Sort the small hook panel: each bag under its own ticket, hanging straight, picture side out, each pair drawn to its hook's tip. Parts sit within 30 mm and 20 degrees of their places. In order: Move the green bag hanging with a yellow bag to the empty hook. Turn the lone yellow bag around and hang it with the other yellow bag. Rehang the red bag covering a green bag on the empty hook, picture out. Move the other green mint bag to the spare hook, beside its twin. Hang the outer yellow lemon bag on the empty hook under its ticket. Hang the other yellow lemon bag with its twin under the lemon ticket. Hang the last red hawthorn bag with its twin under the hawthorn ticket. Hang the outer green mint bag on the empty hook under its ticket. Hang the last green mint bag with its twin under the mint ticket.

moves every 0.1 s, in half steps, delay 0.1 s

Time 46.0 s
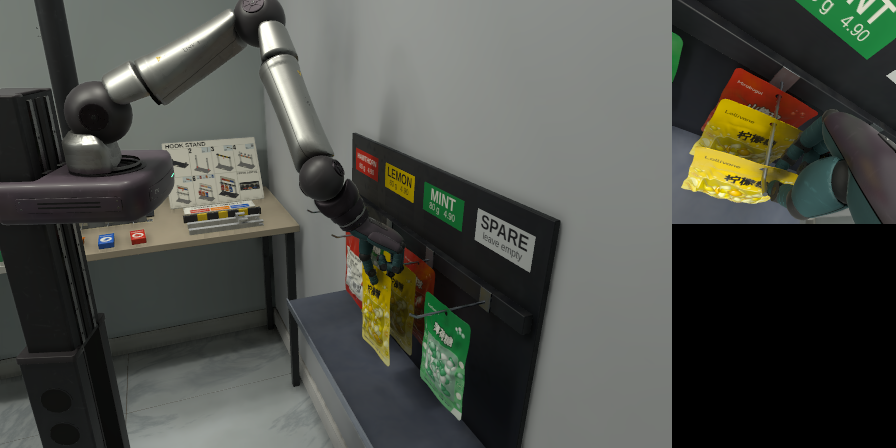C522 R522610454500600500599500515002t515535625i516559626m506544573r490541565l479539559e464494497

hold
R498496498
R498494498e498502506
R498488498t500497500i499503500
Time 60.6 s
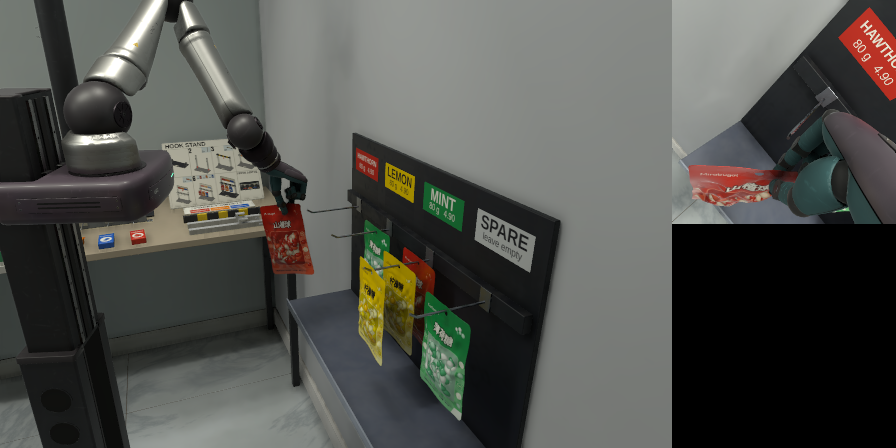C522 R471601532500600500578500562000t514537625i517553625m506544570r490540562l478539557e407481543

R534496515500538498500
R532498514500534498500
R528498510500526500500
R520498506500520500500
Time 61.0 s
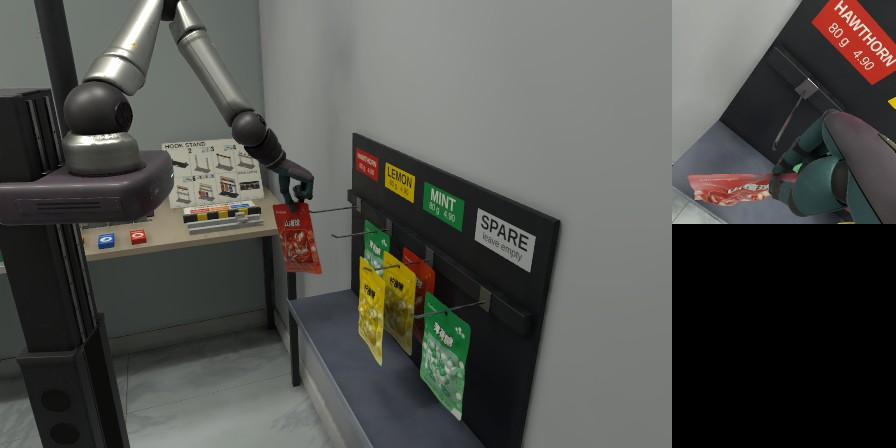C522 R477601536500600500591500542000t513538624i517553626m506544570r490540562l478539557e405480543

hold
hold
hold
hold
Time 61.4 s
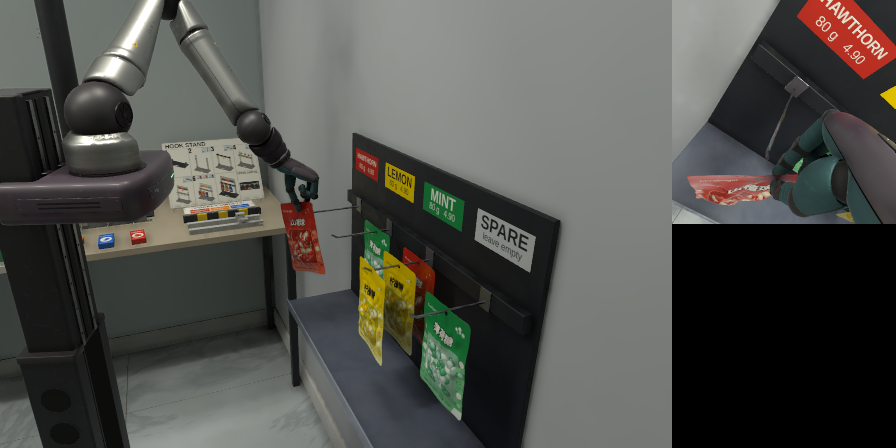C522 R479601536500600500593500536000t513537624i517553625m506544570r490540562l478539557e405480543

hold
hold
hold
hold
